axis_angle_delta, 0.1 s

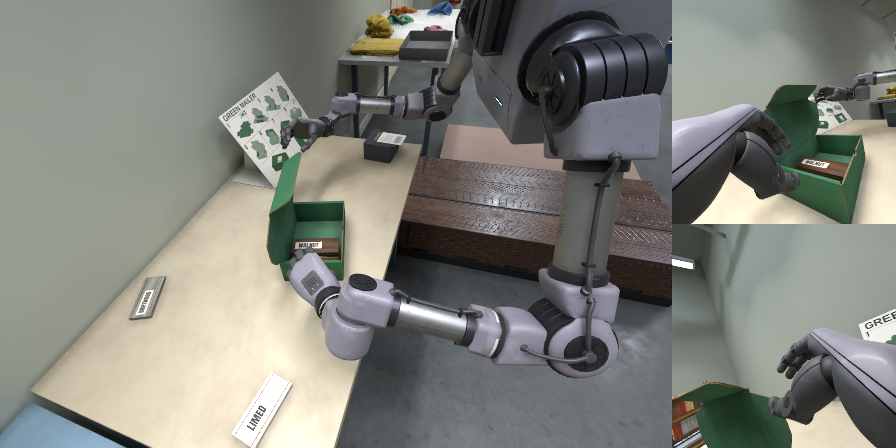R 527 -214 228, 22 95 -20, 84 -8 54, 35, tips 15 22 124, 23 71 125, 5 72 125, -13 72 122, -33 73 109. L 435 186 148, 8 -70 -70, -66 49 -57, 35, tips 15 -22 124, 23 -72 125, 5 -72 125, -13 -71 122, -33 -72 109. Base. Camera 335 651 714, 8 -72 -68, -100 -4 -7

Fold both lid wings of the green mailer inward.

right position: 0.7 -1.0 -1.3; rotation: 0.16 0.98 -0.12 8.4; gripper: 3.5; thumb: 0.0 -0.1 0.0; index: 0.0 0.0 0.0; middle: 0.0 0.0 0.0; ring: 0.0 0.0 0.0; little: 0.0 0.0 0.0
left position: 2.4 1.5 0.8; rotation: -0.50 0.63 0.59 15.1; gripper: 3.5; thumb: 0.0 0.0 0.0; index: 0.0 0.0 0.0; middle: 0.0 0.0 0.0; ring: 0.0 0.1 0.0; little: 0.0 0.0 0.0
base: 0.0 0.0 0.0
